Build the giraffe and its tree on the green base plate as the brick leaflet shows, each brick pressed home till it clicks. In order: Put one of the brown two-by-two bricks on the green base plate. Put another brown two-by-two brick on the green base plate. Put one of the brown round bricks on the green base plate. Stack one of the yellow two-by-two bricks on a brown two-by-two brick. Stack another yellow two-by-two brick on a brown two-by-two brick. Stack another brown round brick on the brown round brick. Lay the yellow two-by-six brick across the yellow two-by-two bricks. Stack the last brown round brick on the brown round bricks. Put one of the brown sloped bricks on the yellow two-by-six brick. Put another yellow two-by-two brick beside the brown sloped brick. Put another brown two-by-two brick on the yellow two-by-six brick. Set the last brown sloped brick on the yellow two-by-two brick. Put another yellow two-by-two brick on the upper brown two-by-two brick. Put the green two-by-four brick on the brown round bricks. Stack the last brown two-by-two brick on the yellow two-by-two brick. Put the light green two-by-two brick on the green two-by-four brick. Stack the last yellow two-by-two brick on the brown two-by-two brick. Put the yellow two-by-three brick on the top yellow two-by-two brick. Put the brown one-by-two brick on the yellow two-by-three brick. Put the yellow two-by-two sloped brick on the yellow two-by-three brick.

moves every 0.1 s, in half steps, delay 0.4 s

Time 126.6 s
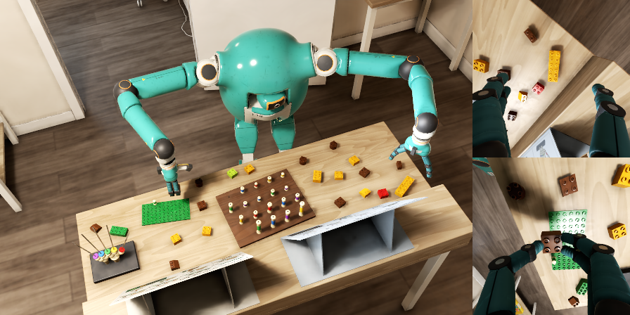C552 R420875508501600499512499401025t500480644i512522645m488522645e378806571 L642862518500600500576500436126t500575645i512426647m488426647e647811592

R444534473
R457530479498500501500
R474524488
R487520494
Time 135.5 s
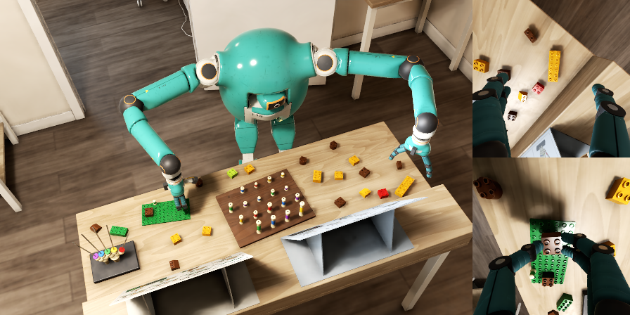C552 R422884498500600499524499403025t500480644i512522646m488522646e383815560 L642862518500600500576500436126t500575645i512426647m488426647e647811592

R487522498
R496514499
hold
hold
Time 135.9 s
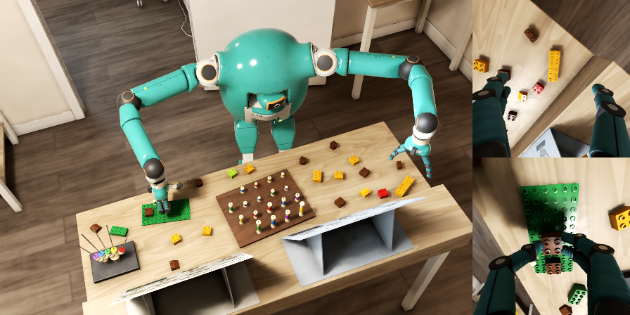C552 R409888496500600498512498401025t500480644i512522646m488522646e380813565 L642862518500600500576500436126t500575645i512426647m488426647e647811592

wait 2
R502504499
R502508499497498499500
R502510499
R499508498
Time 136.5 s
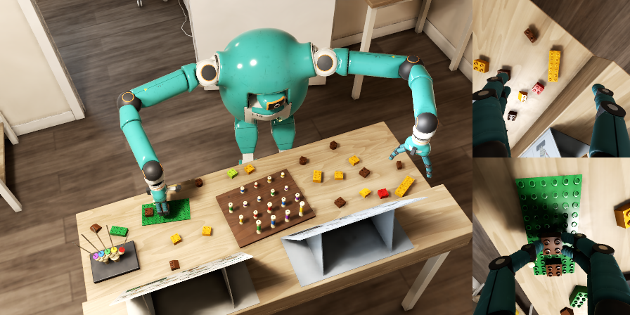C552 R407891496500600498512498401025t500480644i512522646m488522646e380815565 L642862518500600500576500436126t500575645i512426647m488426647e647811592

R500510500
R498514501
R498518501
R498524501
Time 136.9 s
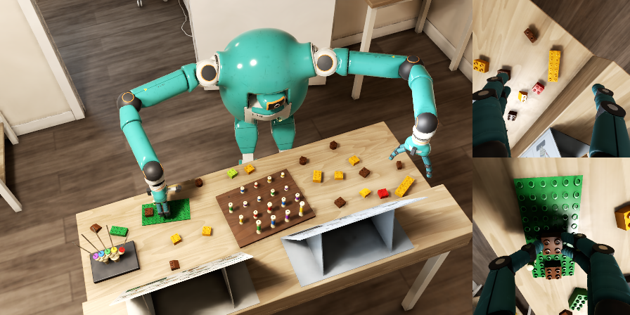C552 R408892496501600497513497401025t500480644i512522646m488522646e380815565 L642862518500600500576500436126t500575645i512426647m488426647e647811592

hold
hold
R498508501
R499496503502502499500
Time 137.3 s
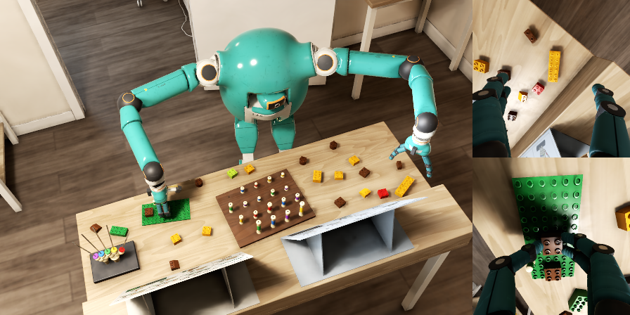C552 R408893496501600496513496401025t500480644i512522646m488522645e380816565 L642862518500600500576500436126t500575645i512426647m488426647e647811592

R499494503
R499496503
R499504503
R498512501
R499518498
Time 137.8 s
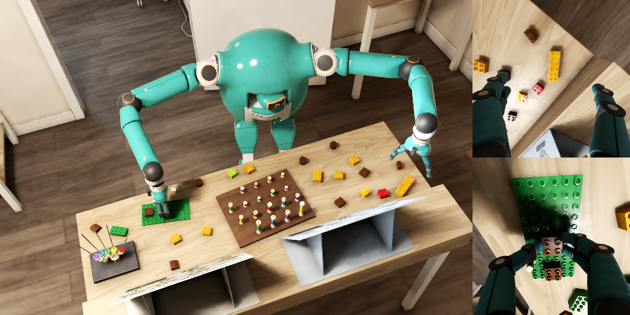C552 R408893496501600497513497401025t500480644i512522646m488522646e380815565 L642862518500600500576500436126t500575645i512426647m488426647e647811592

R499522498
R500524500
hold
hold
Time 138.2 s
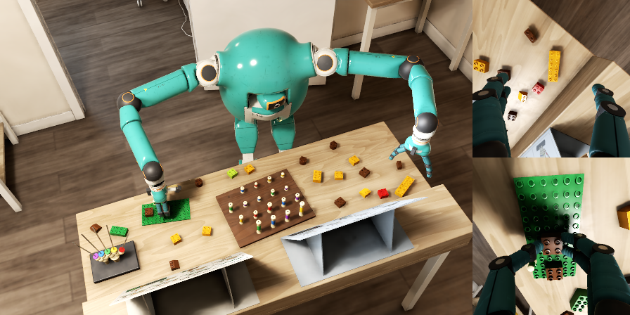C552 R408893496501600497512497401025t500480644i512522646m488522646e380815565 L642862518500600500576500436126t500575645i512426647m488426647e647811592

hold
R500508500
R499496498
R499494498
R499496498
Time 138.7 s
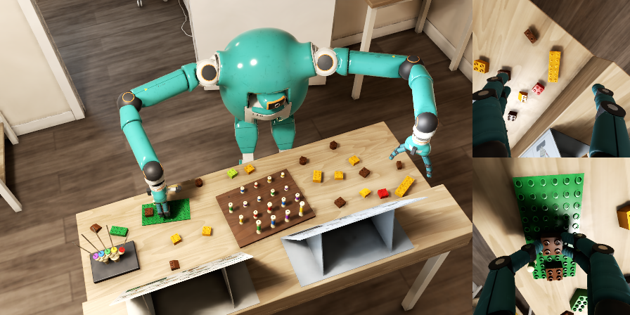C552 R408893496501600496512496401025t500480644i512522646m488522645e380816565 L642862518500600500576500436126t500575645i512426647m488426647e647811592

R501502497
R501506497
hold
R501502502
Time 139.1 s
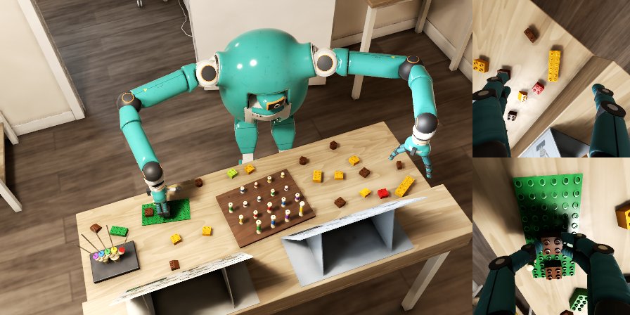C552 R407892496501600497512497401025t500480644i512522646m488522646e380815565 L642862518500600500576500436126t500575645i512426647m488426647e647811592

hold
R499502503
hold
R498502501
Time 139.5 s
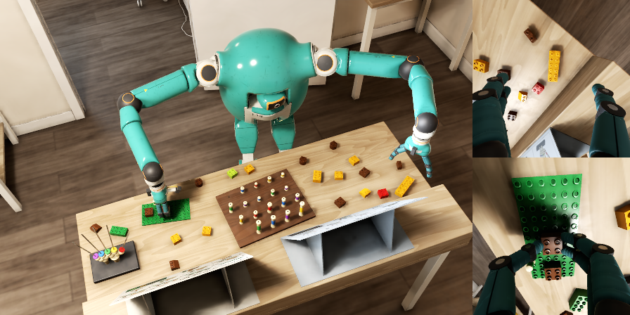C552 R408893496501600497512497401025t500480644i512522646m488522646e380816565 L642862518500600500576500436126t500575645i512426647m488426647e647811592

R497502499
hold
R499504498e502496495
R502508499
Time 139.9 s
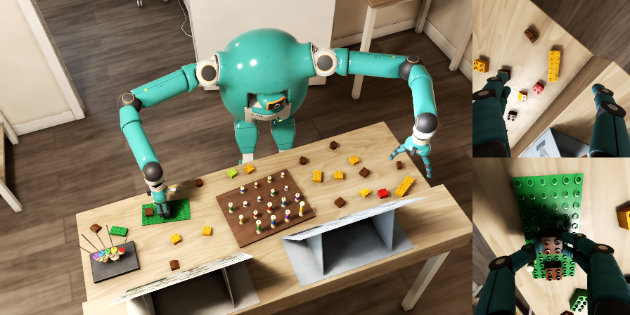C552 R408893496501600497512497401025t500480644i512522646m488522646e380816565 L642862518500600500576500436126t500575645i512426647m488426647e647811592

R502514499
R500520500
R500520500
hold
